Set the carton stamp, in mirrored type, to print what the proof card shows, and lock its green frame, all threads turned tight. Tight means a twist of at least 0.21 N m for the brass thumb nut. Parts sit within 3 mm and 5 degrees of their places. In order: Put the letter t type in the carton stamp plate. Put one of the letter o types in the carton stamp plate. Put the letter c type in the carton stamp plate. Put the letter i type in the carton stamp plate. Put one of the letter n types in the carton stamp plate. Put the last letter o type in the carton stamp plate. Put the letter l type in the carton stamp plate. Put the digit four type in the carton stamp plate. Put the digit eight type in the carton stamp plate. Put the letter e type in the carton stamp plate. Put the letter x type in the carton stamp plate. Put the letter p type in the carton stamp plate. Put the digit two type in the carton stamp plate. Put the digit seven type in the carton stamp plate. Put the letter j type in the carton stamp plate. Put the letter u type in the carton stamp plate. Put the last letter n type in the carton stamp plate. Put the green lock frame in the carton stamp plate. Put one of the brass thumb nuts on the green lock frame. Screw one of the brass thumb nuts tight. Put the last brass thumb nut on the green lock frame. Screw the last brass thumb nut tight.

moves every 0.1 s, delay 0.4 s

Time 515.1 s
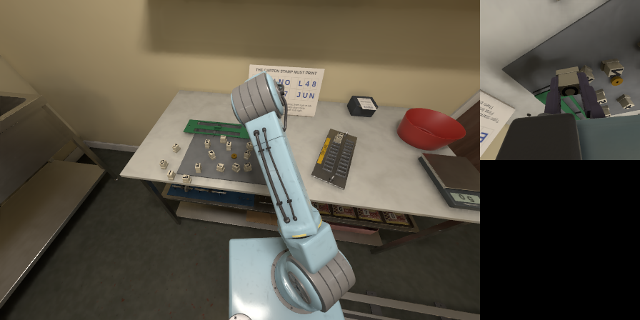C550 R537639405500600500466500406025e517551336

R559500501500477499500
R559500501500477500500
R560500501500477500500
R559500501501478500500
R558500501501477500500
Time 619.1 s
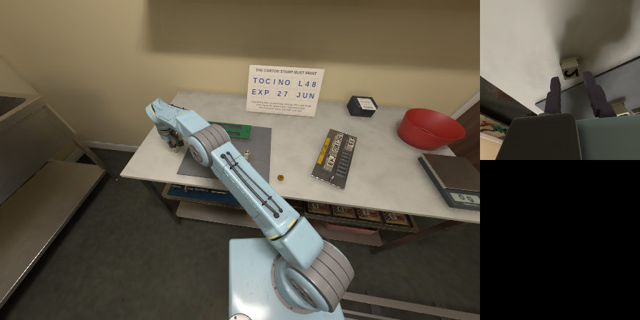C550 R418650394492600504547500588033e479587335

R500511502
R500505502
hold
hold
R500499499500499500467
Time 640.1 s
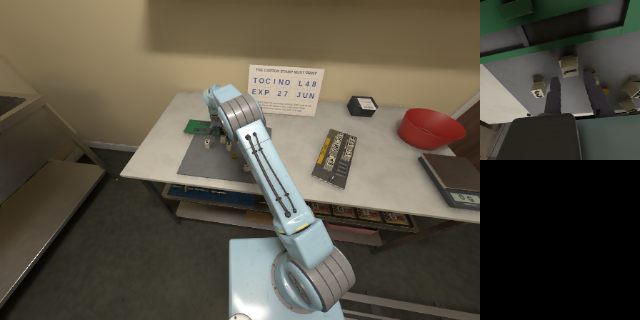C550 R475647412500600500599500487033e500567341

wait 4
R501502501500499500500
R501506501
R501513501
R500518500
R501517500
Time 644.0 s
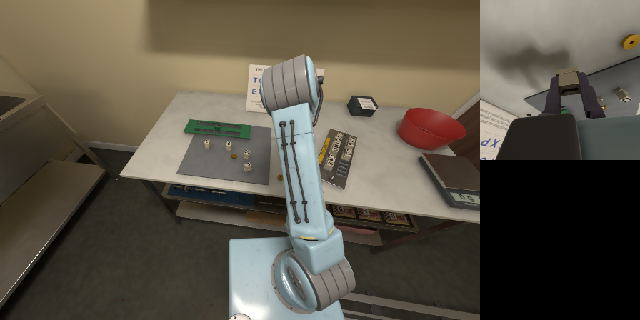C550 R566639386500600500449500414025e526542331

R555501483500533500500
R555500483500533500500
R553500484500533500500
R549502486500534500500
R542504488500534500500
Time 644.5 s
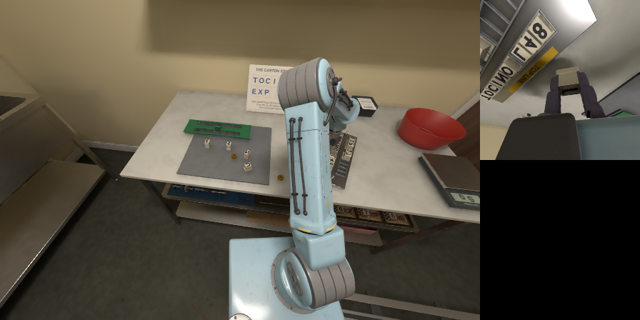C550 R599639376500600500405500468025e538547338

R530507491500533499500
R520509493500532499500
R510508497500524500500
R503505499501516500500
R500503500
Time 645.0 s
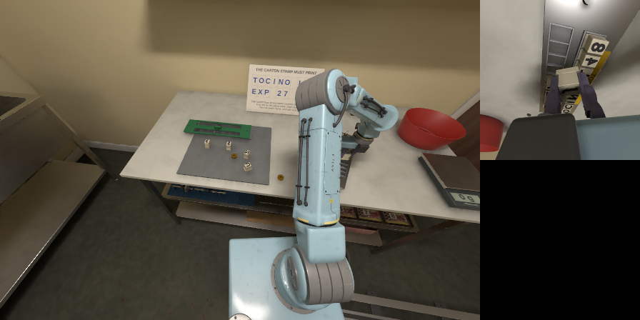C550 R620641369500600500403500526025e550556346

R499501500500502500500
hold
hold
hold
hold
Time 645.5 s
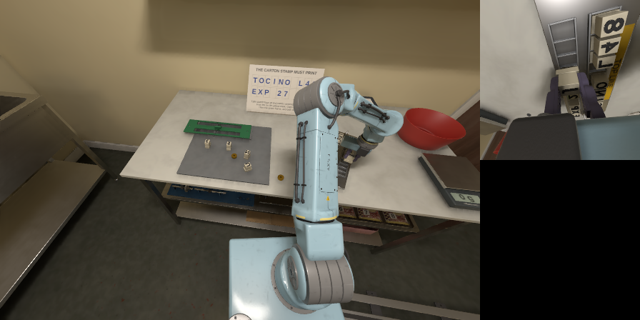C550 R623643369500600500414500551025e550561349

hold
R498502500
R496506499
R497514499
R499521500
R500520500
R500514499
R500510500
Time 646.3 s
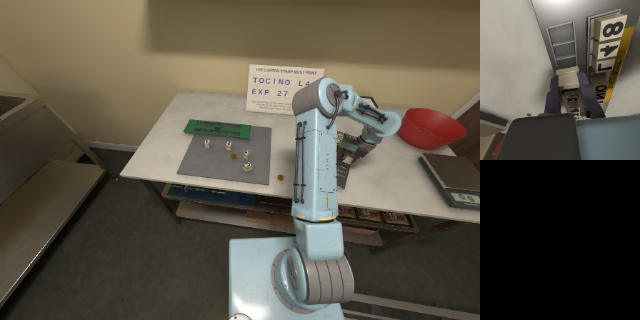C550 R622646369500600500414500550025e550562350

R499508500
R500504500
hold
hold
R499502500500500500512
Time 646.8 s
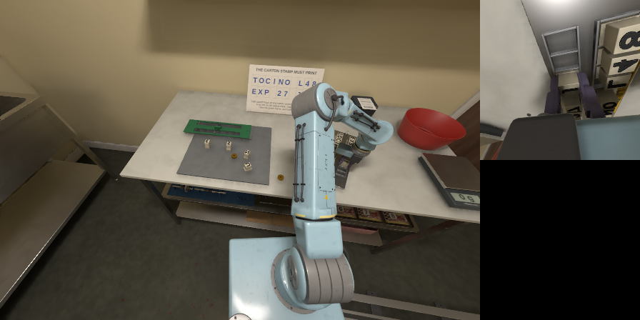C550 R622654369500600500414500551025e551566352

R500500500
R502499499
R503496498
R503487498
R500478499500499500496
R494473500500493500500
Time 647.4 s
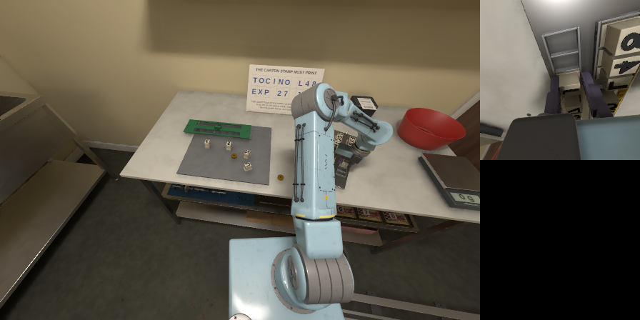C550 R622654368500600500414500551037e551566352

R487474501500486500500
R477482500500477500500
R468492499499470500500
R464497499499467500500
R465499499500467500500
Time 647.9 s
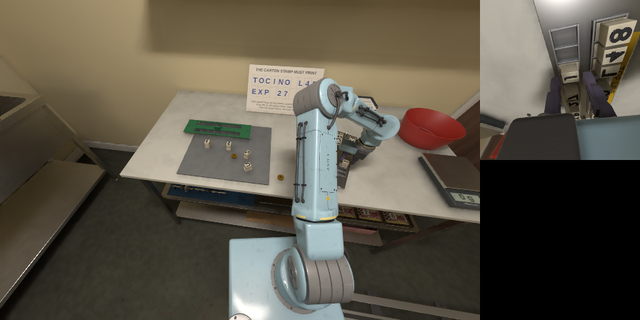C550 R621644368500600500410500544033e548558347

R464500499500467500500
R463500500500467500500
R463500500500467500500
R465499499500468500500
R464499499499467500500
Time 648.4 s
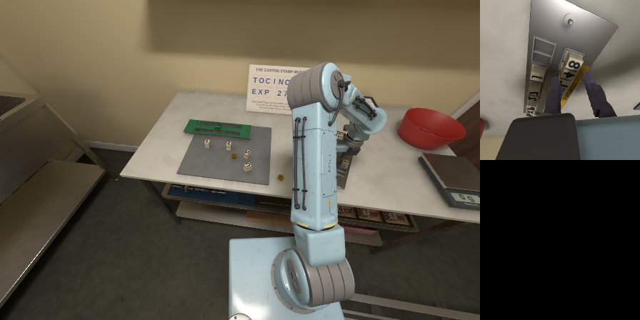C550 R603640367500600500401500487033e539546337

R464500499499467500500
R464500499500467500500
R464500499500468501500
R463500500500467501500
R464500499500467500500
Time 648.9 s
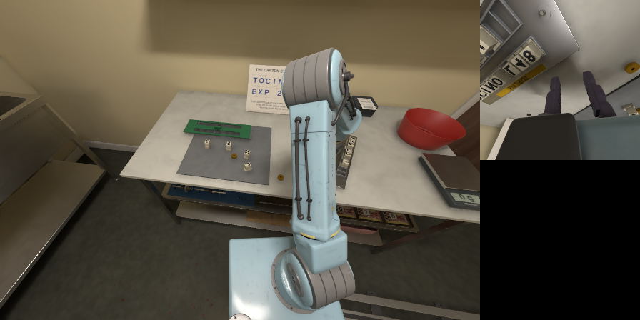C550 R581640367501600500433500426033e533537326

R465499499500468500500
R465500499500468500500
R464500500500467500500
R464500499500467500500
R464500499500467500500
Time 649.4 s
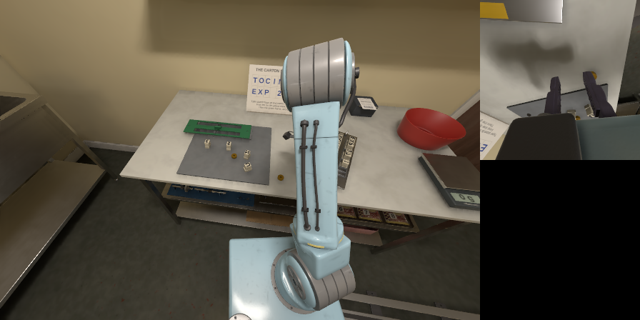C550 R563640366500600500484500401033e530531318

R463500499500467500500
R464500499500467500500
R464500499500467500500
R464500499500468500500
R464500499500468500500e490500498
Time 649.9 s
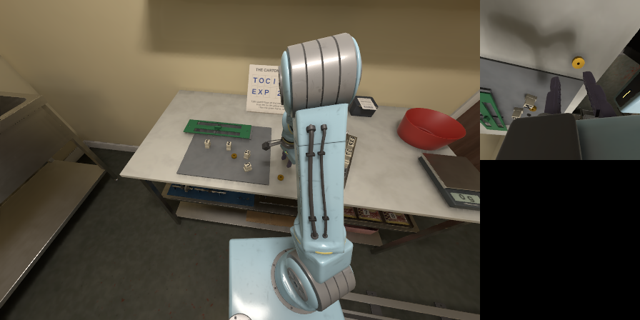C550 R543640366500600500546500411033e527529313

R464500500500467500500e490501499
R464502500500467500500
R465505499500467500500
R467507499500467500500
R475511499500468500500
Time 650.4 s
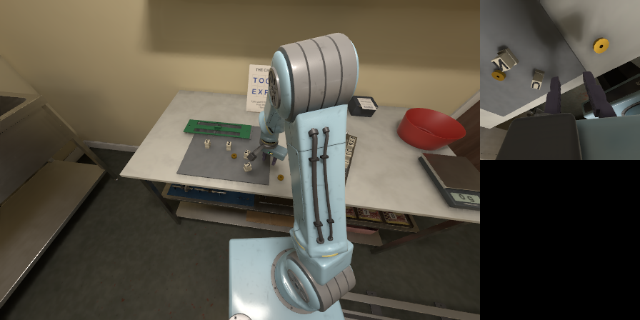C550 R523641365500600500590500456033e523529311

R484514499500469500500
R493511500500476501500
R498506500500484501500
R501503500500492500500
hold
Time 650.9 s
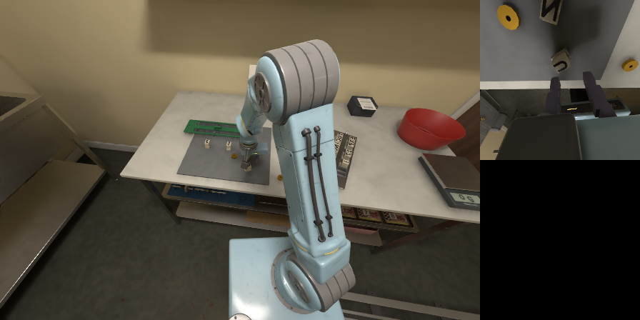C550 R507645365501600500598499518033e520532315

hold
R500500500
hold
hold
hold
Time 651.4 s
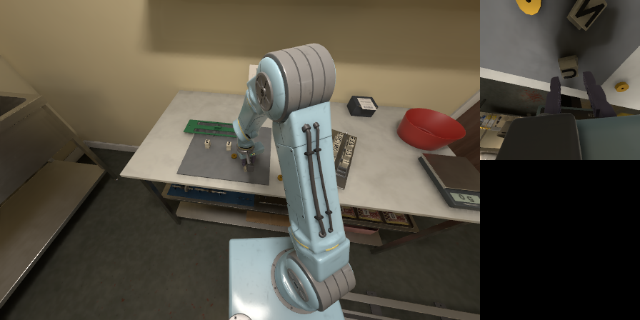C550 R506647365500600500593500538033e521533316

R499503501500499500500
R499506502500498500500
R499512501
R500517500
R501516500
R502511501500500500467
R501505501
hold
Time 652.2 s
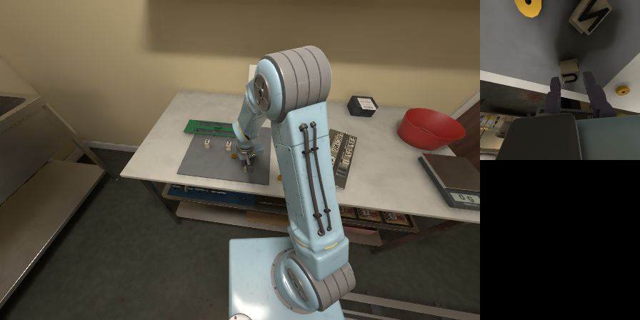C550 R506652366500600500592500539033e519535320

hold
hold
hold
R500499499
R500492499
